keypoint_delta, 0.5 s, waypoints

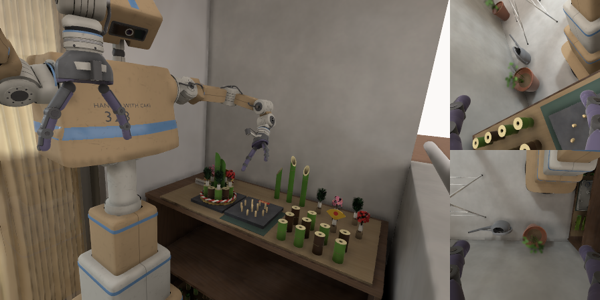R -245 93 446, 0 100 0, 59 0 81, 126, tips 0 -74 146, 0 74 147. L 136 279 969, -26 67 -70, -51 52 69, 126, tips 0 75 146, 0 -74 147. Base. Camera 560, 1 23 97, 100 -5 0

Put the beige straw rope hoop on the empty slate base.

R500500500500499500500499500 L512475580475489523582608586 B500500500
